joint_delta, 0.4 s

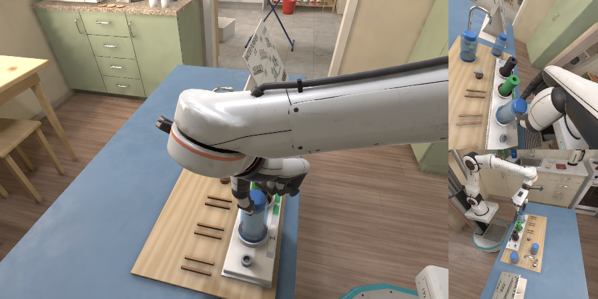R joints -8 20 84 -72 121 85, 583 -49 174, 1 0 -100, -44 -90 0, 19, tips 16 38 176, 22 94 177, 9 63 89, -14 61 79, -31 60 72. Torso joints 366. Base. Camera 543 294 606, 22 -72 -66, -96 -28 -2

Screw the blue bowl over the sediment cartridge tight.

R517548428472621518484t515520495i501482495m500499500r500500500l501500501 B500500500
